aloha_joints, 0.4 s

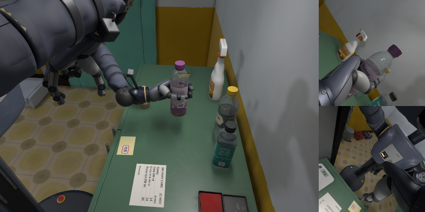R joints 115 9 -95 83 -32 110 61, 377 -1 1227, 0 4 -100, -95 -32 -1, 70, tips 15 5 125, 24 89 126, 6 89 125, -10 40 66, -21 39 59. L joints 41 54 -73 110 137 67 12, 616 247 1059, 89 -45 2, -45 -89 -8, 24, tips 16 -28 122, 21 -70 124, 4 -63 123, -12 -66 121, -27 -76 109. Torso joints 764. Camera 594 -354 1506, -10 76 -65, 99 11 -2
[0.717, 0.942, -1.274, 1.921, 2.384, 1.174, 0.208, 0.25, 0.016, -0.028, 0.122, 0.021, -0.070, 0.124, 0.004, -0.063, 0.123, -0.012, -0.066, 0.121, -0.027, -0.076, 0.109, 2.014, 0.152, -1.657, 1.454, -0.567, 1.914, 1.064, 0.73, 0.015, 0.005, 0.125, 0.024, 0.089, 0.126, 0.006, 0.089, 0.125, -0.010, 0.040, 0.066, -0.021, 0.039, 0.059, 0.764]

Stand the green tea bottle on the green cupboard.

[0.772, 0.766, -1.232, 1.585, 2.434, 1.302, 0.217, 0.09, 0.017, -0.050, 0.116, 0.021, -0.057, 0.122, 0.004, -0.063, 0.122, -0.012, -0.067, 0.122, -0.027, -0.073, 0.109, 2.016, 0.152, -1.655, 1.452, -0.565, 1.917, 1.065, 0.72, 0.015, 0.005, 0.125, 0.024, 0.089, 0.125, 0.006, 0.090, 0.125, -0.010, 0.040, 0.066, -0.021, 0.039, 0.059, 0.763]
